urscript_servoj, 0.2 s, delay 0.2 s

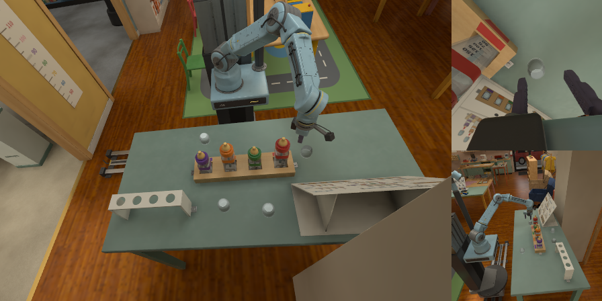R joints -52 49 -44 78 12 79 101, 589 278 107, 0 -1 -100, -87 49 0, 55. Torso joints 497. Base. Camera 1086 75 806, -56 -10 -82, 2 99 -13
servoj([-0.9050, 0.8473, -0.7759, 1.3660, 0.2065, 1.3838, 1.7628])
rq_move(59)
set_torso([0.497])
set_base([0.000, 0.000, 0.0000])

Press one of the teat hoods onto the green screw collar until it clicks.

servoj([-0.8364, 0.9417, -0.6755, 1.2162, 0.1851, 1.3863, 1.5947])
set_base([0.000, 0.000, -0.0001])
